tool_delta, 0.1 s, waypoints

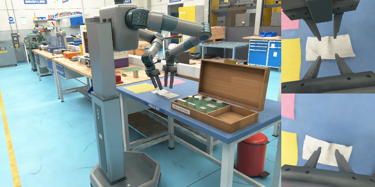R 196 508 1802, -10 99 -6, 54 0 -84, 56. L 113 501 1758, 31 93 20, 54 0 -84, 56. Base. Camera 566, -2 30 96, 100 5 0

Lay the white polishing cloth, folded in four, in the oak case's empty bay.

R501500500500500500500 L499505502499500500500 B500501500
